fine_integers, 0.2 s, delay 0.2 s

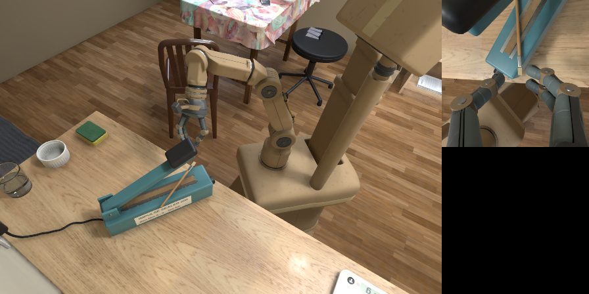R 387 70 178, 19 51 -84, 74 -63 -22, 24, tips 0 -20 122, 10 19 123, -10 19 123. Camera 438 594 790, -16 -61 -77, -98 20 5
38727,6963,17789,-24559,-10405,-5503,2377,0,-1964,12238,967,1853,12290,-967,1853,12290

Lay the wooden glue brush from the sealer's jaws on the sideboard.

38670,6948,14393,-24561,-10408,-5502,2445,0,-2002,12201,967,1887,12300,-967,1888,12300
